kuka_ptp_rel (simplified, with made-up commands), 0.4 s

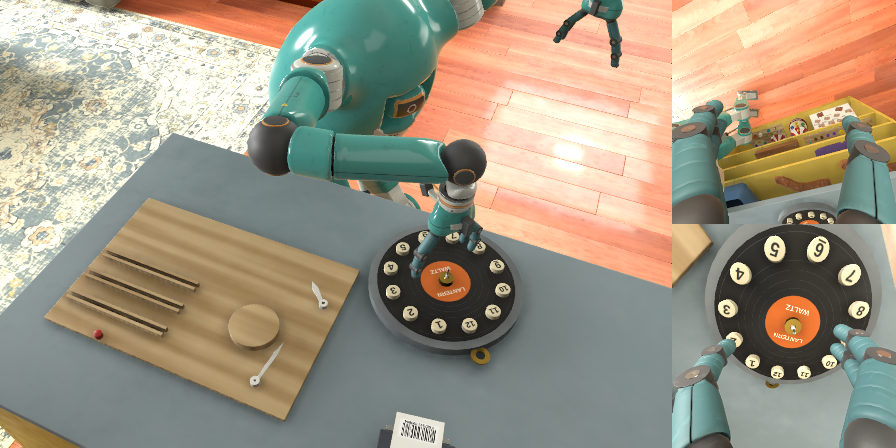R joints 128 86 -89 102 -72 90 141, 509 -300 112, 0 0 -100, 15 99 0, 109, tips 0 -64 146, 12 62 147, -12 62 147. L joints 137 112 -84 119 -65 105 38, 370 382 185, 0 0 -100, 100 -2 0, 126, tips 0 75 145, 12 -74 147, -12 -74 146. Torso joints 373. Base. Camera 870 -916 986, -48 45 -75, 69 73 0

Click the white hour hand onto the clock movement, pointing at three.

R: PTP_REL {A1 -0.33, A2 7.29, A3 0.36, A4 3.73, A5 -0.19, A6 1.39, A7 3.56}
R: GRIP(80.6)
R: SET_thumb({thumb_x 0.0, thumb_y 8.2, thumb_z 0.0})
R: SET_index({index_x 0.0, index_y -16.3, index_z -1.6})
R: SET_middle({middle_x 0.0, middle_y -16.9, middle_z -2.6})
L: PTP_REL {A1 -0.01, A2 0.03, A3 -0.01, A4 -0.02, A5 -0.01, A6 -0.01, A7 -0.06}
